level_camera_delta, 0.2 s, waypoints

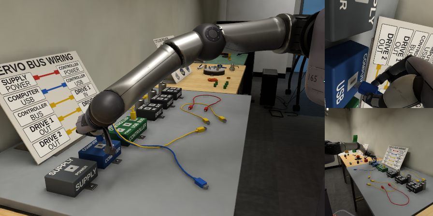R -181 308 707, 19 62 76, -98 7 19, 5, tips 13 26 105, 14 51 106, 6 38 52, -8 37 47. Base. Camera 1209, 0 31 95, 100 0 0

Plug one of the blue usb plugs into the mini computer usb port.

R500507499499500500495t500511497i502489496m500500500r500500500 B500500500
